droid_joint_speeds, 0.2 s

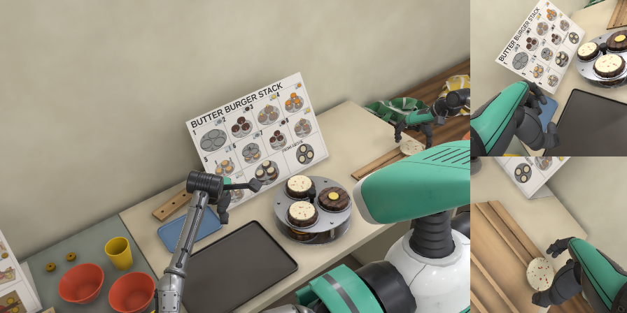R joints 103 84 -96 89 105 -53 -25, 535 -453 52, 0 0 -100, 91 42 0, 80, tips 15 -1 124, 24 94 125, 6 94 125, -10 40 66, -21 39 60. L joints 127 78 -96 120 96 -69 14, 470 237 195, 1 0 -100, -87 50 0, 23, tips 17 -21 106, 16 -73 108, 6 -44 74, -10 -40 66, -21 -40 59. Torso joints 206. Base. Camera -290 501 1038, 71 -29 -64, -46 -88 -11

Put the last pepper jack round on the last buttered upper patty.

[-0.01, 0.01, 0.00, -0.02, 0.02, 0.01, -0.03, 0.17, 0.000, 0.000, 0.000, 0.000, 0.000, 0.000, 0.000, 0.000, 0.000, 0.000, 0.000, 0.000, 0.000, 0.000, 0.000, 0.00, 0.00, 0.00, 0.00, 0.00, 0.00, 0.01, 0.76, 0.000, 0.000, 0.000, 0.000, 0.000, 0.000, 0.000, 0.000, 0.000, 0.000, 0.000, 0.000, 0.000, 0.000, 0.000, 0.000, 0.000, 0.000, 0.00]
